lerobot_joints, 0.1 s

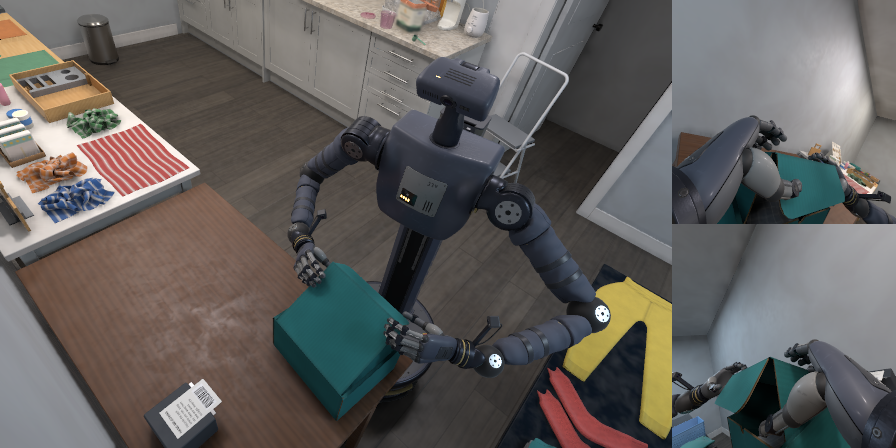R joints -15 37 -15 122 -23 23 107, 407 -92 202, 22 97 -12, 74 -9 66, 96, tips 16 -12 123, 21 105 124, 4 106 125, -13 107 122, -26 94 106. L joints 17 62 -37 112 -7 34 129, 441 128 244, -17 -97 -14, -86 22 -45, 64, tips 15 -10 124, 21 -87 125, 4 -89 125, -13 -87 121, -27 -90 109. Torso joints 704. Base. Camera 993 201 1057, -63 -32 -71, -55 83 11
{"right_j1.pos": -14.7, "right_j2.pos": 37.2, "right_j3.pos": -15.2, "right_j4.pos": 121.9, "right_j5.pos": -22.7, "right_j6.pos": 23.1, "right_j7.pos": 107.2, "right_grip.pos": 100, "right_thumb_x.pos": 15.6, "right_thumb_y.pos": -11.9, "right_thumb_z.pos": 122.7, "right_index_x.pos": 21.2, "right_index_y.pos": 105.3, "right_index_z.pos": 124.0, "right_middle_x.pos": 4.1, "right_middle_y.pos": 106.3, "right_middle_z.pos": 125.1, "right_ring_x.pos": -12.7, "right_ring_y.pos": 106.7, "right_ring_z.pos": 121.8, "right_little_x.pos": -25.9, "right_little_y.pos": 94.0, "right_little_z.pos": 105.8, "left_j1.pos": 16.8, "left_j2.pos": 61.9, "left_j3.pos": -36.9, "left_j4.pos": 111.9, "left_j5.pos": -6.8, "left_j6.pos": 33.8, "left_j7.pos": 129.4, "left_grip.pos": 66, "left_thumb_x.pos": 15.1, "left_thumb_y.pos": -9.5, "left_thumb_z.pos": 124.3, "left_index_x.pos": 20.8, "left_index_y.pos": -87.2, "left_index_z.pos": 125.5, "left_middle_x.pos": 4.1, "left_middle_y.pos": -89.1, "left_middle_z.pos": 125.2, "left_ring_x.pos": -12.6, "left_ring_y.pos": -87.1, "left_ring_z.pos": 121.4, "left_little_x.pos": -27.2, "left_little_y.pos": -89.5, "left_little_z.pos": 109.1, "t1.pos": 703.5, "forward.pos": 0.0, "left.pos": 0.0, "turn_left.pos": 0.0}

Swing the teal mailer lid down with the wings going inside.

{"right_j1.pos": -14.6, "right_j2.pos": 37.3, "right_j3.pos": -15.3, "right_j4.pos": 121.9, "right_j5.pos": -22.7, "right_j6.pos": 23.0, "right_j7.pos": 107.3, "right_grip.pos": 100, "right_thumb_x.pos": 14.7, "right_thumb_y.pos": -12.8, "right_thumb_z.pos": 122.4, "right_index_x.pos": 21.3, "right_index_y.pos": 105.3, "right_index_z.pos": 124.1, "right_middle_x.pos": 4.1, "right_middle_y.pos": 106.5, "right_middle_z.pos": 125.0, "right_ring_x.pos": -12.6, "right_ring_y.pos": 105.6, "right_ring_z.pos": 121.1, "right_little_x.pos": -26.3, "right_little_y.pos": 91.0, "right_little_z.pos": 106.8, "left_j1.pos": 19.2, "left_j2.pos": 63.8, "left_j3.pos": -38.9, "left_j4.pos": 112.9, "left_j5.pos": -7.5, "left_j6.pos": 31.4, "left_j7.pos": 132.7, "left_grip.pos": 65, "left_thumb_x.pos": 15.1, "left_thumb_y.pos": -6.6, "left_thumb_z.pos": 124.3, "left_index_x.pos": 20.8, "left_index_y.pos": -86.2, "left_index_z.pos": 125.5, "left_middle_x.pos": 4.1, "left_middle_y.pos": -86.9, "left_middle_z.pos": 125.2, "left_ring_x.pos": -12.6, "left_ring_y.pos": -86.9, "left_ring_z.pos": 121.4, "left_little_x.pos": -27.2, "left_little_y.pos": -88.9, "left_little_z.pos": 109.6, "t1.pos": 703.5, "forward.pos": 0.0, "left.pos": 0.0, "turn_left.pos": 0.0}
